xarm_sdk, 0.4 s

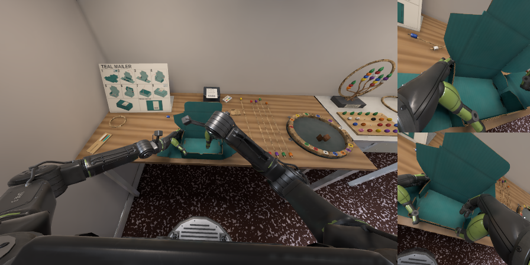R 447 -29 936, -9 10 -99, 98 -18 -11, 33, tips 15 22 124, 23 71 125, 7 70 125, -10 41 61, -22 39 56. L 505 76 846, 1 -87 -49, -99 -6 10, 96, tips 25 36 106, 21 -128 108, 4 -128 109, -13 -126 109, -29 -120 89. Base. Head 2 50. Camera 98 4 1417, 64 2 -77, 4 -100 0
right.set_servo_cartesian([447.0, -28.6, 936.2, -173.6, -4.8, 79.0])
right.set_gripper_position(292)
right.move_thumb(14.9, 22.3, 124.1)
right.move_index(23.2, 70.7, 125.2)
right.move_middle(6.9, 70.0, 124.6)
right.move_ring(-9.9, 41.4, 60.9)
right.move_little(-21.7, 39.5, 56.2)
left.set_servo_cartesian([504.6, 75.9, 845.5, 168.5, -60.1, -76.4])
left.set_gripper_position(850)
left.move_thumb(25.4, 36.3, 106.3)
left.move_index(20.6, -128.2, 108.2)
left.move_middle(3.7, -127.9, 109.3)
left.move_ring(-12.7, -125.6, 108.7)
left.move_little(-29.1, -120.1, 89.1)
base.move(0.0, 0.0, 0.0)
head.move(2.0, 50.0)

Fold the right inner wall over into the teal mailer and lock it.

right.set_servo_cartesian([474.6, -69.7, 975.0, -169.8, -7.5, 62.4])
right.set_gripper_position(278)
right.move_thumb(14.8, 23.1, 124.0)
right.move_index(23.2, 70.6, 124.9)
right.move_middle(6.4, 69.8, 125.6)
right.move_ring(-9.8, 39.6, 65.2)
right.move_little(-21.2, 39.6, 58.6)
left.set_servo_cartesian([506.1, 78.0, 838.1, 171.2, -59.8, -78.7])
left.move_thumb(15.0, 31.5, 109.4)
left.move_index(20.6, -126.6, 108.8)
left.move_middle(3.6, -128.2, 109.3)
left.move_ring(-12.1, -125.5, 108.7)
left.move_little(-29.6, -119.8, 88.6)
base.move(0.1, 0.0, 0.0)
